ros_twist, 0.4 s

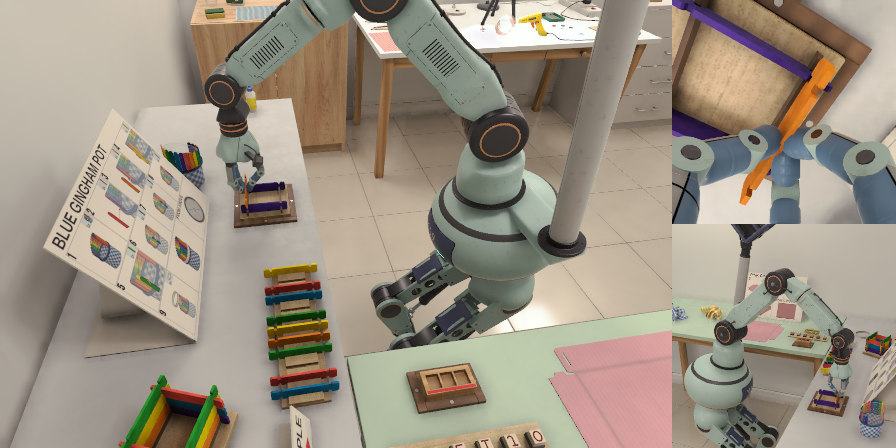R 498 -140 64, 0 1 -100, 100 -8 0, 0, tips 0 -10 146, 5 4 145, -5 4 145. Base. Camera 481 720 674, -18 -73 -66, -97 23 1

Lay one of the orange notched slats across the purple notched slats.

twist: {linear: {x: 0.000, y: 0.000, z: -0.029}, angular: {x: 0.00, y: 0.00, z: 0.00}}
gripper: {position: 0.035}
thumb: {thumb_x: 0.000, thumb_y: 0.000, thumb_z: 0.000}
index: {index_x: 0.000, index_y: 0.000, index_z: 0.000}
middle: {middle_x: 0.000, middle_y: 0.000, middle_z: 0.000}
cmd_vel: {linear: {x: 0.000, y: 0.000}, angular: {z: 0.000}}
